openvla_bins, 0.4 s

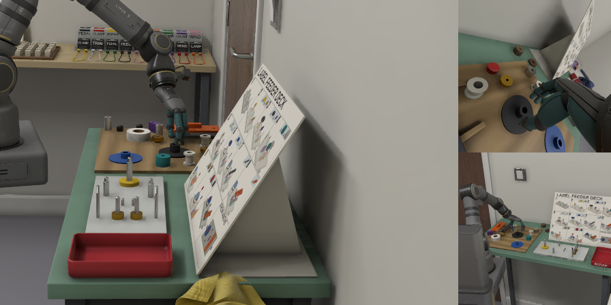R -125 -38 1770, -5 96 29, 43 28 -86, 39, tips 13 14 105, 20 65 106, 5 65 105. Base. Camera 541, 5 -95 -29

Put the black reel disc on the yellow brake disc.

128 128 128 128 128 128 124 128 128 128 128 128 128 128 128 128 128 128 128
